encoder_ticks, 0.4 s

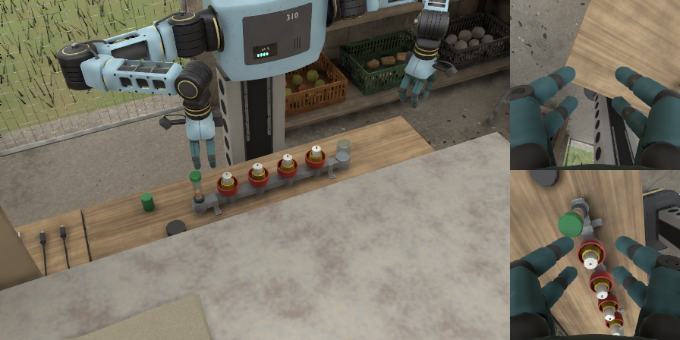R joints 100 86 -92 138 -83 95 66, 327 -289 968, 0 0 -100, -97 26 0, 41, tips 19 -29 131, 19 28 131, -19 28 131, -19 -29 131. L joints 113 98 -107 138 -88 96 -23, 313 333 952, 0 0 -100, 44 -90 0, 39, tips 19 28 131, 19 -27 131, -19 -27 131, -19 27 131. Torso joints 664. Base. Camera 1196 -472 1783, -67 24 -70, 37 93 -3
3189,3031,1000,3613,1098,3129,2805,41,19,-29,131,19,28,131,-19,28,131,-19,-29,131,3330,3158,828,3619,1050,3136,1786,39,19,28,131,19,-27,131,-19,-27,131,-19,27,131,664,0,0,2048

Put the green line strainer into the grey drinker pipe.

3151,3249,1000,3586,1045,3124,2558,41,19,-29,131,19,28,131,-19,29,131,-19,-29,131,3330,3158,828,3619,1049,3136,1786,38,19,28,131,19,-27,131,-19,-28,131,-19,28,131,664,0,0,2048
